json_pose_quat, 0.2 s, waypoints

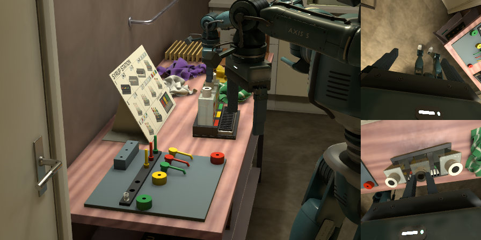R 134 -735 189, 0 0 -100, -48 -88 0, 25. L 436 202 438, 0 0 -100, 0 -100 0, 110. Base. Camera 909 1178 884, -30 -87 -39, -95 33 0
{"right": {"position": [0.134, -0.735, 0.189], "rotation": [0.001, -0.969, 0.245, 0.001], "gripper": 0.025}, "left": {"position": [0.436, 0.202, 0.438], "rotation": [0.000, 1.000, 0.000, 0.000], "gripper": 0.110}, "base": [0.000, 0.000, 0.000]}

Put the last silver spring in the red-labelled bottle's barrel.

{"right": {"position": [0.134, -0.735, 0.194], "rotation": [0.001, -0.969, 0.246, 0.000]}}
